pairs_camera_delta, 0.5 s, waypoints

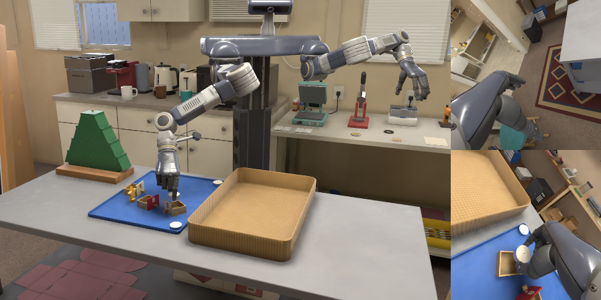R -169 143 1308, 0 95 31, 16 31 -94, 20, tips 15 22 125, 14 70 126, 7 44 66, -10 41 59, -21 40 54. L 735 -222 1600, 0 95 32, -32 -30 90, 96, tips 15 12 123, 21 -106 124, 4 -106 125, -13 -107 122, -28 -104 102. Base. Camera 629, 0 -95 -32

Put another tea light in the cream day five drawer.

R: position x=-1 y=+1 z=+13 rotation rx=-0.2 ry=-18.7 rz=-6.2 grip=-15 thumb thumb_x=+0 thumb_y=+7 thumb_z=-2 index index_x=+1 index_y=-7 index_z=-1 middle middle_x=+0 middle_y=+0 middle_z=+0 ring ring_x=+0 ring_y=+0 ring_z=+0 little little_x=+0 little_y=+0 little_z=+0 | L: position x=+0 y=+0 z=+0 rotation rx=+0.0 ry=+0.0 rz=-0.1 | base forward=+0 left=+0 turn_left=+0.0
